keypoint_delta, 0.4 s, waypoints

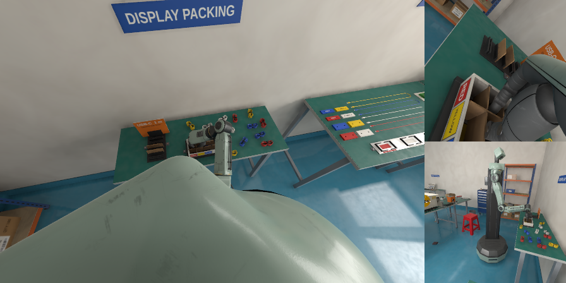R -102 771 436, -15 98 15, -99 -15 -2, 6, tips 19 38 148, 21 73 150, 8 53 84, -13 50 75. Base. Head 56 59. Camera 1597, 0 85 52, 100 0 0

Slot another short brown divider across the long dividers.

R494458496497499499505500501t500500501i500500500m500500504r500498503 B500500500 E500500
